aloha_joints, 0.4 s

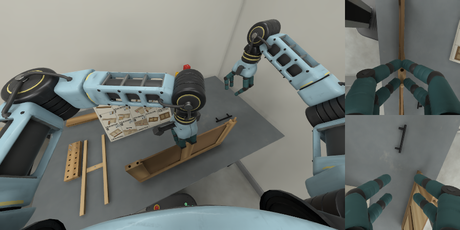R joints 82 52 -63 80 -99 109 -6, 535 -345 319, 0 0 -100, -86 -51 0, 36, tips 18 -26 132, 19 26 131, -19 26 131, -19 -26 131. L joints 97 7 -86 109 -84 93 120, 319 -62 290, 3 0 -100, 95 32 3, 0, tips 18 5 130, 19 -8 130, -19 -11 132, -19 9 132. Torso joints 771. Base. Camera 130 -9 665, 62 -6 -78, -10 -99 0
[1.692, 0.124, -1.500, 1.896, -1.463, 1.620, 2.100, 0.00, 0.018, 0.005, 0.130, 0.019, -0.008, 0.130, -0.019, -0.011, 0.132, -0.019, 0.009, 0.132, 1.425, 0.914, -1.091, 1.390, -1.735, 1.910, -0.109, 0.32, 0.018, -0.026, 0.132, 0.019, 0.026, 0.131, -0.019, 0.026, 0.131, -0.019, -0.026, 0.131, 0.771, 0.000, 0.000, 0.000]

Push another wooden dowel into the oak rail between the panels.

[1.675, 0.131, -1.528, 1.912, -1.497, 1.597, 2.106, 0.00, 0.018, 0.002, 0.129, 0.019, -0.004, 0.129, -0.019, -0.003, 0.129, -0.019, 0.003, 0.129, 1.425, 0.915, -1.091, 1.391, -1.734, 1.910, -0.109, 0.32, 0.018, -0.026, 0.132, 0.019, 0.026, 0.131, -0.019, 0.026, 0.131, -0.019, -0.026, 0.131, 0.771, 0.000, 0.000, 0.000]
